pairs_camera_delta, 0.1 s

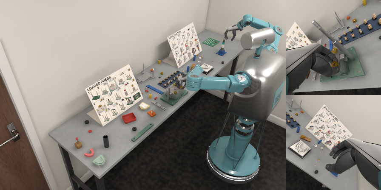R 744 -486 2267, 0 76 64, -75 -43 51, 29, tips 15 25 124, 23 69 125, 7 69 125. L 308 -64 2093, 0 77 64, 94 21 -26, 15, tips 16 -33 124, 24 -62 125, 7 -63 125. Base. Camera 1388, 0 -76 -64

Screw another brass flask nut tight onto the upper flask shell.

R: position x=+0 y=+0 z=+0 grip=-1 thumb thumb_x=+0 thumb_y=+1 thumb_z=+0 index index_x=+0 index_y=+0 index_z=+0 middle middle_x=+0 middle_y=+0 middle_z=+0 | L: position x=+0 y=+1 z=-1 rotation rx=+0.1 ry=+21.0 rz=+17.7 grip=-14 thumb thumb_x=+0 thumb_y=-17 thumb_z=-6 index index_x=-2 index_y=+10 index_z=-3 middle middle_x=-1 middle_y=+8 middle_z=-3 | base forward=+0 left=+0 turn_left=+0.0
